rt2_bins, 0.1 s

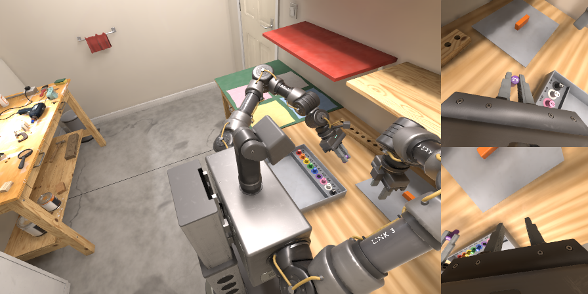R 475 -90 147, 0 0 -100, -34 -94 0, 44. L 525 104 93, 32 -64 -69, -90 -44 -1, 14. Base. Camera -78 -355 860, 13 71 -70, 93 -33 -16

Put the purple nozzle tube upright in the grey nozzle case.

0 128 128 128 128 128 128 154 119 130 129 128 128 115 231 128 128 128
